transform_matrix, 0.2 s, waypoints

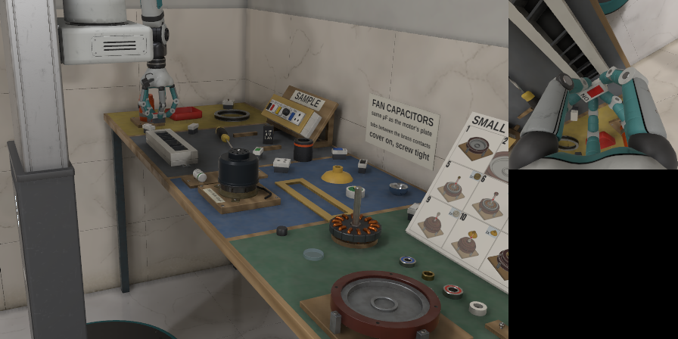R 307 360 106, 1 1 -100, 1 100 1, 21, tips 0 -18 146, 28 -9 146, 11 15 146, -11 15 146, -28 -9 146. Base. Camera -215 -1415 544, 42 85 -32, 90 -43 2
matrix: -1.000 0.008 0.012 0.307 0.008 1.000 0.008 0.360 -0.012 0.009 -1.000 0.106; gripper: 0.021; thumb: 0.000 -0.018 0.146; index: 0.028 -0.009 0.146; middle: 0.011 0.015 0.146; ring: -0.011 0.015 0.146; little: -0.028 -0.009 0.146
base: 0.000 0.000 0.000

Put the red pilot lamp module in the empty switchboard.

matrix: -1.000 0.008 0.006 0.306 0.008 1.000 0.008 0.360 -0.006 0.008 -1.000 0.102; gripper: 0.007; thumb: 0.000 -0.009 0.142; index: 0.017 -0.007 0.141; middle: 0.010 0.007 0.143; ring: -0.010 0.006 0.143; little: -0.015 -0.007 0.141
